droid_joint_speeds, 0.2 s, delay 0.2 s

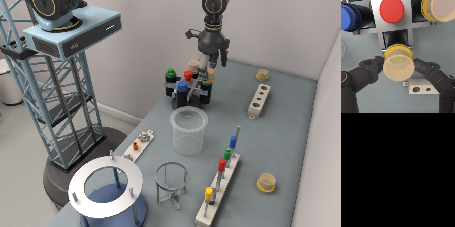R joints -15 33 1 112 3 35 -77, 639 177 191, -2 4 -100, -1 100 4, 41, tips 0 -32 175, 30 100 175, 0 32 178, -30 94 176. Torso joints 607. Base. Camera 977 -676 746, -39 65 -65, 86 51 0

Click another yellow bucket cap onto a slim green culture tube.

[0.00, 0.00, 0.00, 0.00, 0.00, 0.00, 0.00, 0.83, 0.000, 0.000, 0.000, 0.000, 0.000, 0.000, 0.000, 0.000, 0.000, 0.000, 0.000, 0.000, 0.000, 0.000, 0.000, 0.00]
